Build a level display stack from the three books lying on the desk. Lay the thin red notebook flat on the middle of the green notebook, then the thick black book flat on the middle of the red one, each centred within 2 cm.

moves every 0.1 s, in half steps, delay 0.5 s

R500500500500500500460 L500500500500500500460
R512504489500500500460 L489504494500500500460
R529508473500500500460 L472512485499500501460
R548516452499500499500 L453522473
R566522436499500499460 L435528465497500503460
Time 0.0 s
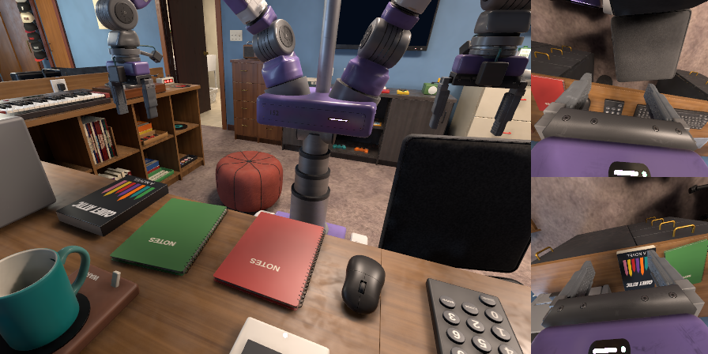C527 R417546426500600500593500462094e457444472 L601537375500600500593500462094e612430431

R576524426497500500460 L425532461496500504460
R579524423497500500460 L424534459496502504460
R579524423497500497460 L424532459496502504465
R579524423497500497460 L424532459496500504500
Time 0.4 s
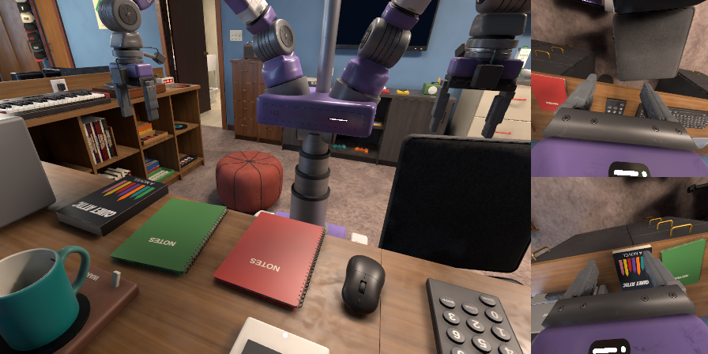C527 R423547420500600500593499462065e458444469 L595540372499600499593500462064e609432427

R578524425497500500460 L422532458496500504500
R578524425497502500472 L422534458
R579524423 L424534459497500503500
R579524423497500497500 L424532459496500504500
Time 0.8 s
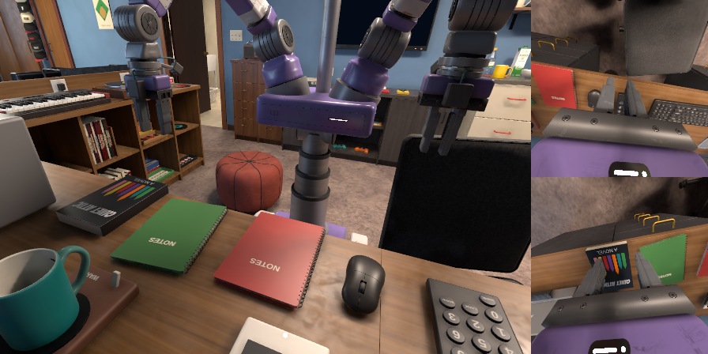C527 R439553404501600498593498462043e463447458 L578547363497600497592502462006e602438416

R578524425 L424532459496500504500
R578524425496500498500 L425534461496502504500
R577528428 L425536461496502504500
R573532432497500500500 L429540462496500504500
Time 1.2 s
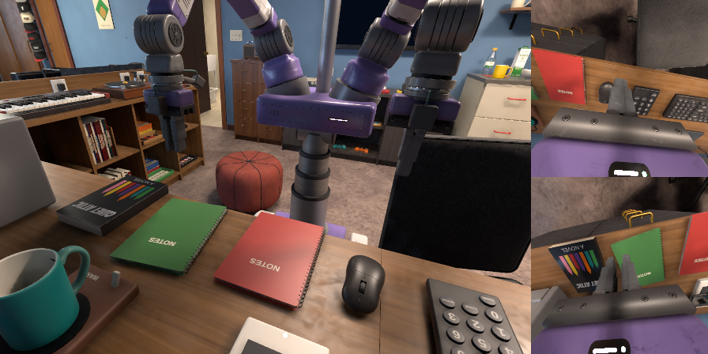C527 R454557389502600497592497462013e469451449 L563553355495600495592503461000e594444409

R566540436 L435546465496500504500
R560548441497500497500 L443554468
R545560455 L456564476497500503500
R528568471497500500500 L471572483
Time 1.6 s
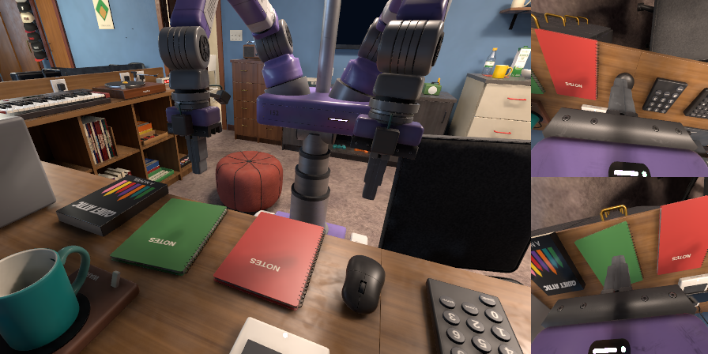C527 R473564370503600495592495462000e480462434 L545562346492599492592505461000e581456399

R515566486 L486568491
R506556495 L497558497
R500538500 L500538500
R497516500
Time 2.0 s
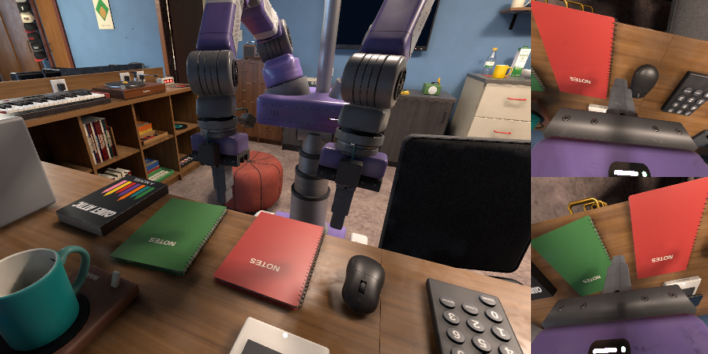C527 R486574358504600494592494462000e488476425 L532574339490599490592506461000e571470394

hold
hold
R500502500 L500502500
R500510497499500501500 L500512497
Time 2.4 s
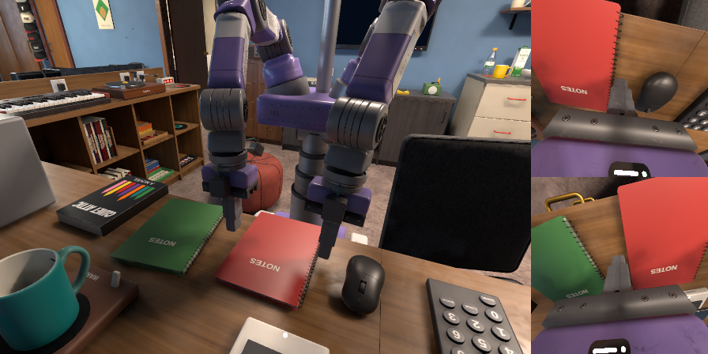C527 R488586356504600493592494462000e489486422 L530586338489599490592506461000e568479391

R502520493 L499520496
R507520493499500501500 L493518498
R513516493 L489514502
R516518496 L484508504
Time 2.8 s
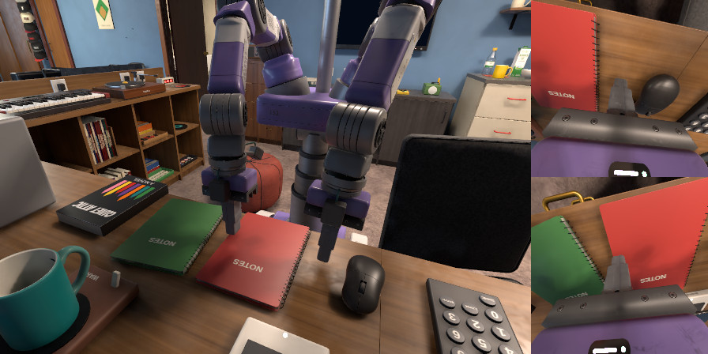C527 R488587356504600493592494462000e489486422 L530586338489599489592506461000e568480391

R517516498 L484500504
R517502498 L489484502
R514486498 L496470501
R503470500499500499500 L500464500
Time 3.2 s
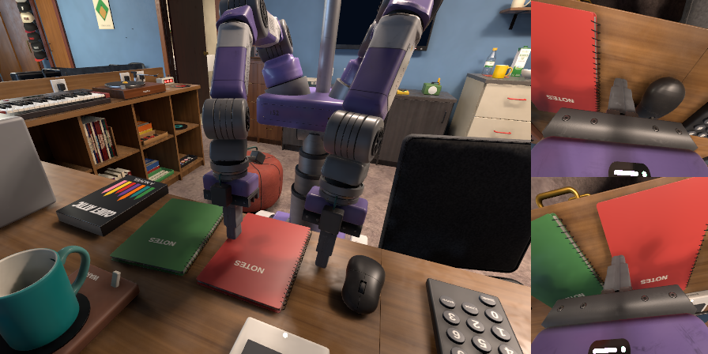C527 R489588354503600491592494462000e490488422 L529590338489599490592506461000e568483391

R500464500 L500466503
R500478500 L500478500
hold
hold
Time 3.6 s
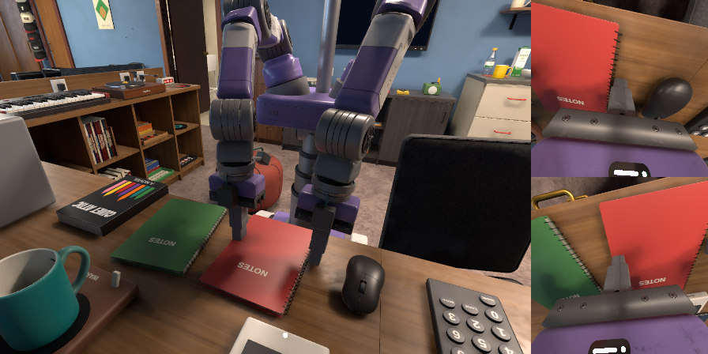C527 R491588354502600492592495462000e492489421 L527588339489599489592506461000e566482392

hold
R479498498499502501500 L498500489499502501500
R459500494 L494502476
R458510493497502500500 L495512474497502500500
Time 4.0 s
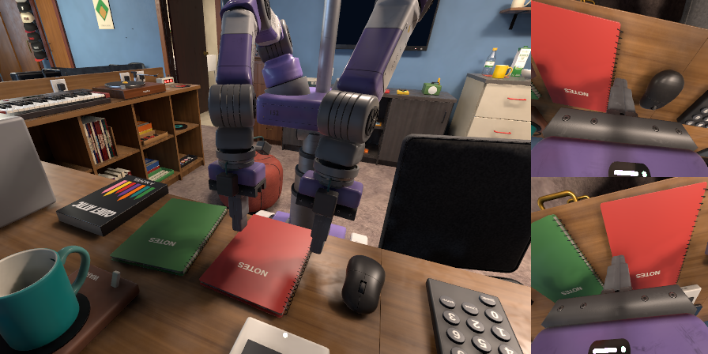C527 R492583354503600491592494462000e492484422 L527582339489599489592506461000e567477393

R473522495 L496522481
R487528498499502501500 L499528490
R497530500 L500530497
R503526497500500500500 L494526503
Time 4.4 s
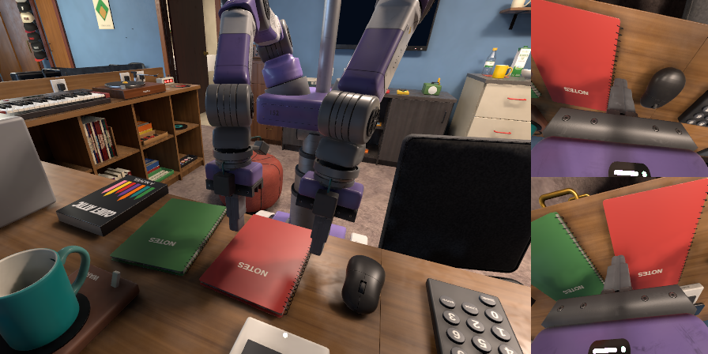C527 R489582353502600491592494461000e491484422 L526582337488599489591506460000e567478392

R509520495 L490518504
R516512493 L484510507500502500500
R520500492 L483500508
R519484494 L483484508
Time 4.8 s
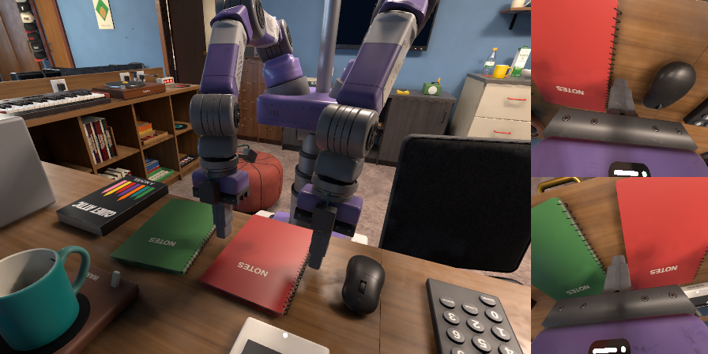C527 R484587353502599490592494460000e488489422 L526587334489599488591506459000e566484391

R516468493 L484468507
R516458493 L483460508
R517462495 L484464509
R516474493 L484476507
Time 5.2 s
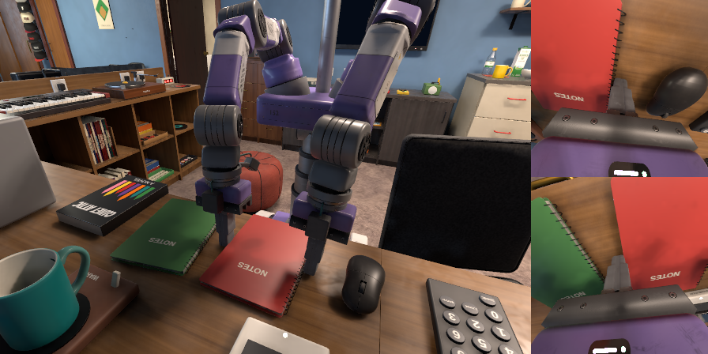C527 R485591352502599490592495460000e490493421 L524590334489599488591505459000e564487391

hold
L483496508
hold
R513496496 L480496508
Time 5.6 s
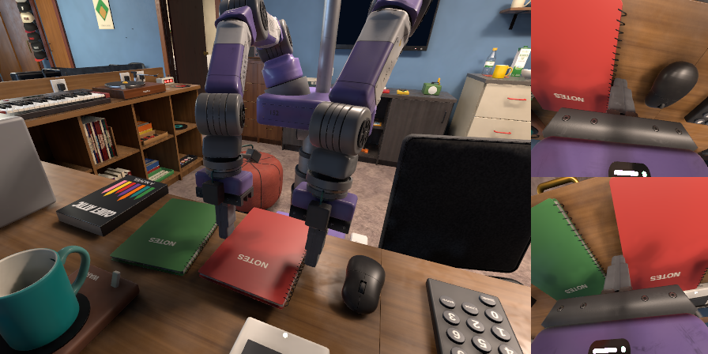C527 R485585352500600491591496460000e490489422 L524585335490599487591504459000e564483392

R496496501 L464496514501498504500
R473496506499494496500 L443496526501496504500
R449494512499492496500 L420494537501494504500
R433494519497490494500 L402494542501494504500
R424494522497490494500 L395496546500492506500
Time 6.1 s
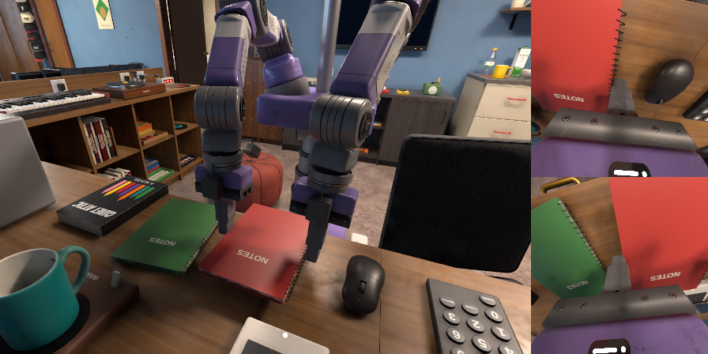C527 R485583352500600491591496460000e490487422 L524583334490599487591504459000e564481392

R423496523497490497500 L394496547500492506500
R424494522499490496500 L395494546500492506500
R424494522499490496500 L395494546501492504500
R429498520499490496500 L398496543501492504500
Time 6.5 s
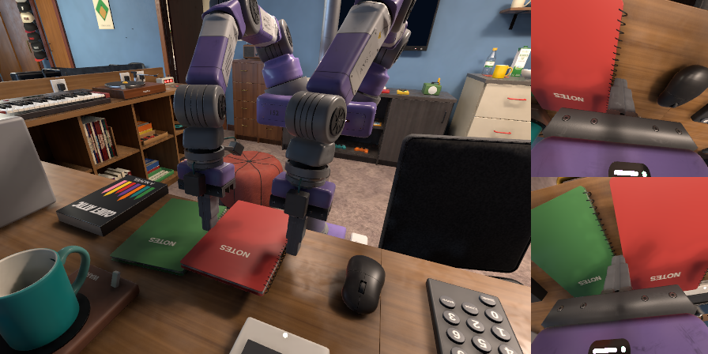C527 R474583355501600491593496463000e485486423 L514583339491599487593504463000e558481394

R436502519499490496500 L405500542501492507500
R453510514499492496500 L421506536501494507500
R470516509499494496500 L438512528
R490522501 L458518517500498506500
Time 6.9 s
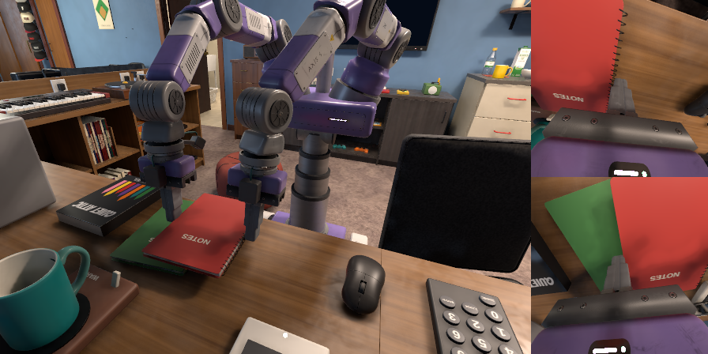C527 R452582362501600491595496471000e471487429 L493582349492599486595503470000e542486402

R506522497 L473518509
R516514496 L483510505
hold
hold
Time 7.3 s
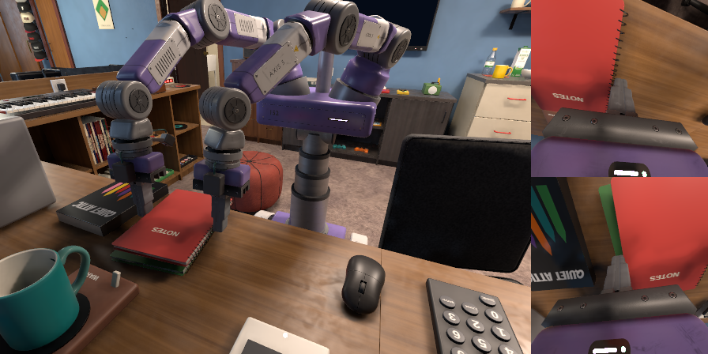C527 R439584366502600491597496475000e465491432 L480584355493599486597504474000e535492407

R507500499 L497500503
R497496500 L508496500
R490480501 L513480499
R483462505 L507462499
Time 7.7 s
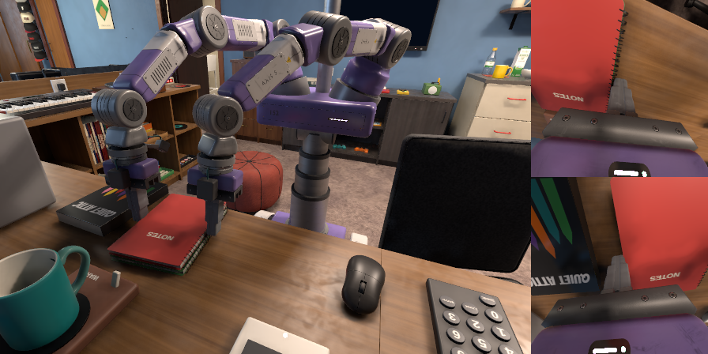C527 R436587366501600490597496476000e464496433 L478587356492599486597504475000e533498409

R470458517499502499500 L478456512491504505500
R454464532497504500500 L448462527483506511500
R435478545497506500500 L427476536476508512500
R425492551497508500500 L417488540474510513500
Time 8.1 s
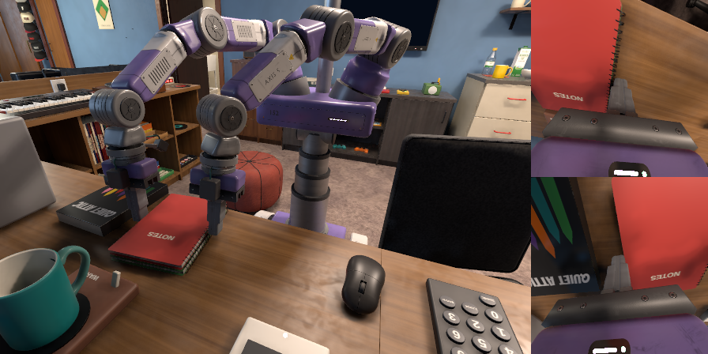C527 R435586366503599490597494476000e463496433 L479586355491599486597506475000e535493408

R423500553497508500500 L411496542473510515500
R423500550496508501500 L409498541471510516500
R423500550496508501500 L409496544471510516500
R423500550497508503500 L412496544473512517500
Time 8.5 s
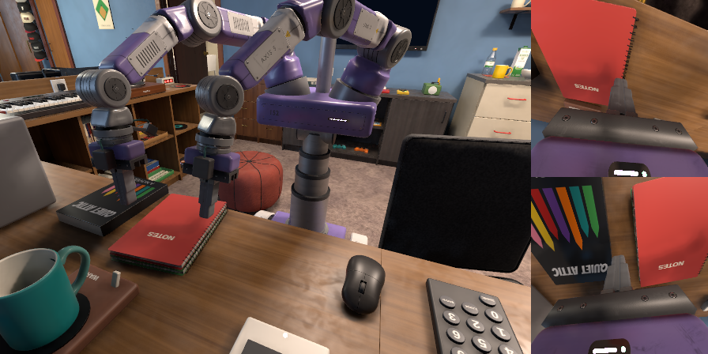C527 R426578373503599488596494474000e457488438 L470578360483596475595509470000e531483413

R428504549497506503500 L415502541474512516500
R435510545497506503500 L424508536475510515500
R455520531 L445518526483508511500
R474526516500502500500 L470524515491504505500
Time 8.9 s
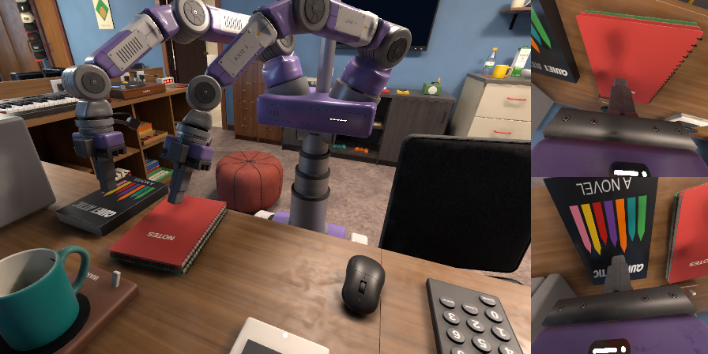C527 R411578382502599486595493469000e451488444 L453577368472587460592512462000e522484424

R490520504 L490518504497502503500
R499508501 L499508501
hold
hold
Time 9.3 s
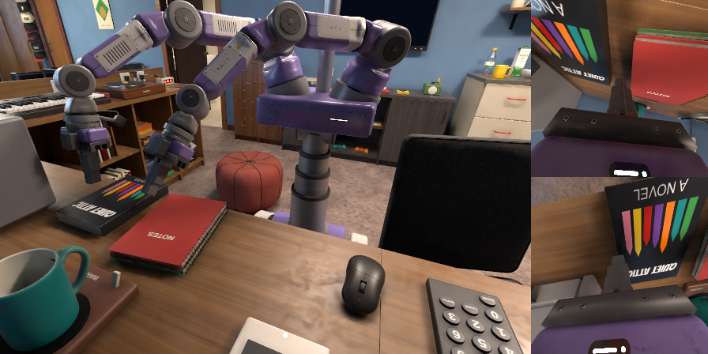C527 R396580393500599484593494464000e445491451 L436578377459575448587514452000e513492440

hold
hold
L500500497
hold
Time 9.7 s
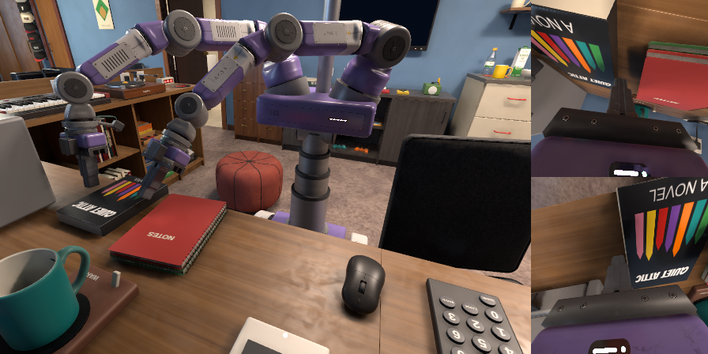C527 R394583394500599484593494464000e444496452 L433581378457573447586515451000e512498443

L500500497
hold
hold
hold
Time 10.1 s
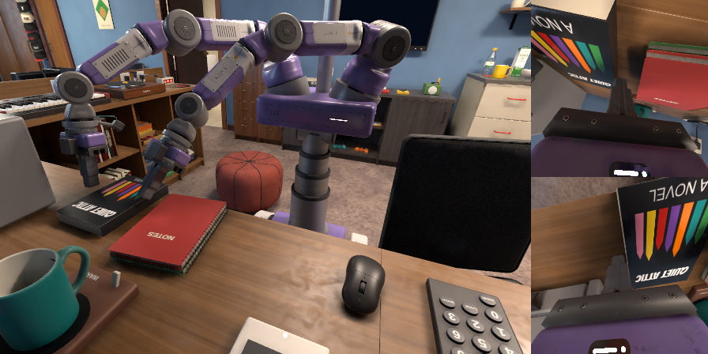C527 R394583394500599484593494464000e444496452 L433581378457573447586515451000e512498443

R500512500 L501512501
R500524500 L501524501
R501530499 L499530501
R503526497 L496526501
R510516496 L490516504
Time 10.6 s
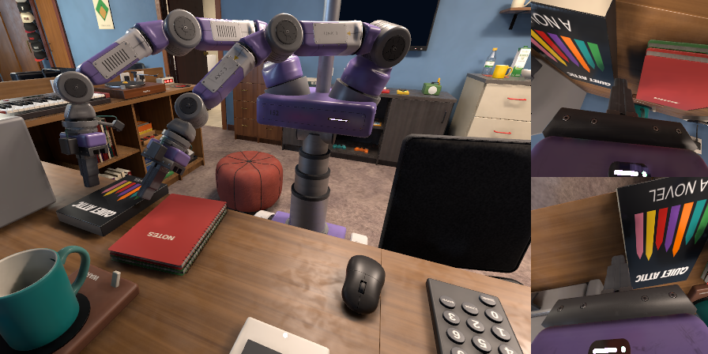C527 R394583394500599484593494464000e444496452 L433581378457573447586515451000e512498443

R516506496 L484506507
R519500494 L480502508
R523498489 L478498509
R523488487 L480486511
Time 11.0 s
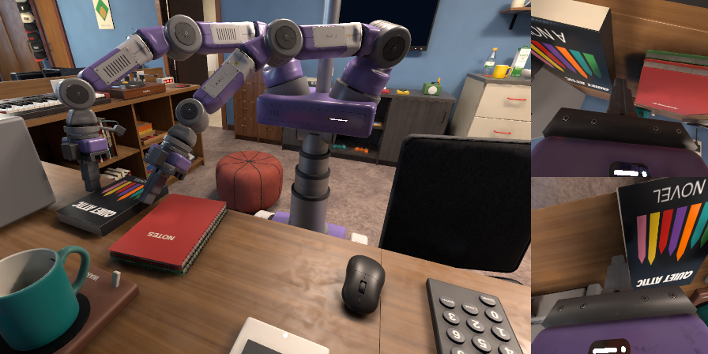C527 R394587394500599484593494464000e444500451 L433585378457573447586515451000e512502442

R523474487 L481472509
R522462488 L480456511
R523460489 L480450513
R520464489 L480452513
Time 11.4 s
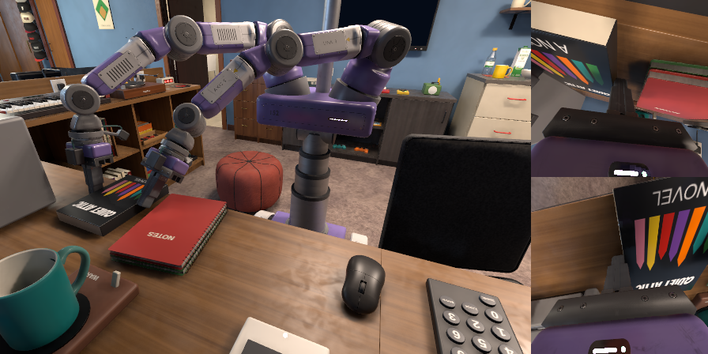C527 R396589394498599484593496463000e444498451 L431587378458573446587514452000e513508441

R522472488 L478460512
R522482488 L480472511
hold
hold
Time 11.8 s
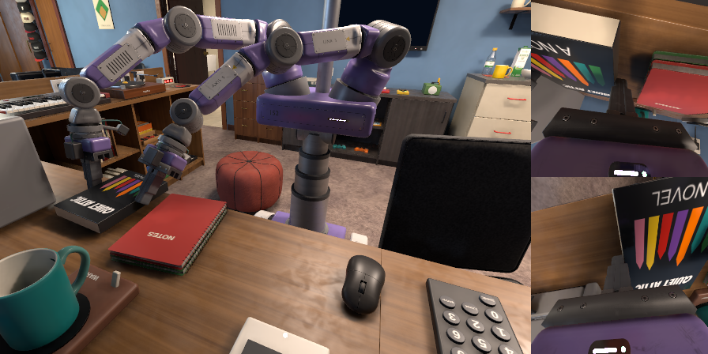C527 R396584393497599485593497463000e444493451 L431584378460574446587512453000e512504442

L478490512
R523500487 L483490511
R538500476496496493500 L497488503501502507500
R556500464497494494500 L517486492500500506500
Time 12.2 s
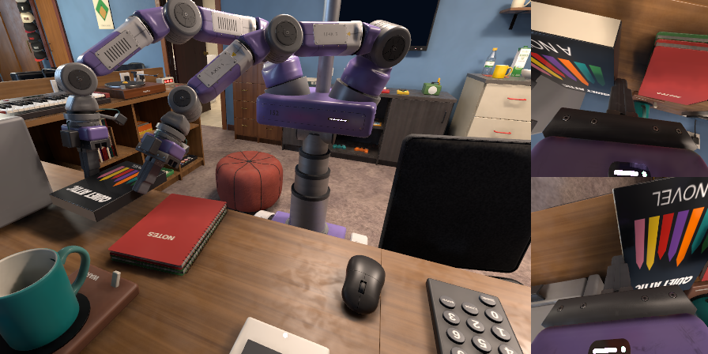C527 R396578394497599485593497463000e445488452 L431577378460574446587512453000e512498443

R579498450497492494500 L540488482500500506500
R597498442497490494500 L556488472501498507500
R601496438497490494500 L562488470501496507500
R603496437497490494500 L563488468500496506500
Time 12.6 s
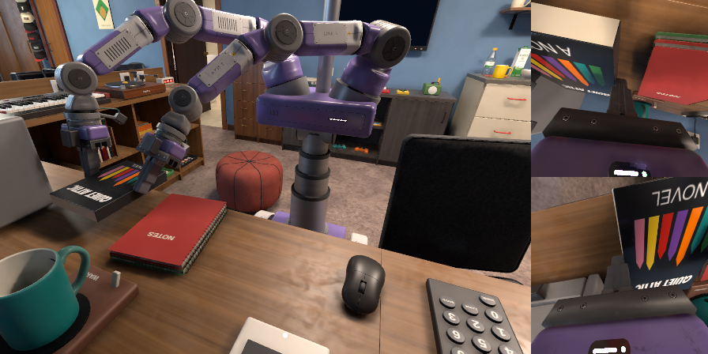C527 R398578393498599485593497463000e445488451 L433577378461574445588512454000e512497443

R604498438497488494500 L563488468500498506500
R602498440497488494500 L560488468501498507500
R600500442499490493500 L556492469501496507500
R594504448499492493500 L550496472501498504500
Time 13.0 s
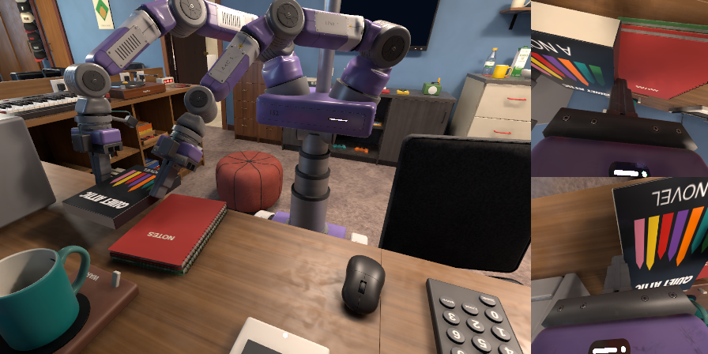C527 R412578383498599484595497468000e451483446 L448577370463574443590512458000e513488444

R581512457497492494500 L536504480500500506500
R565518464 L520510487500500506500e499510496
R546522476 L502516496
R532520487499496493500 L486516505
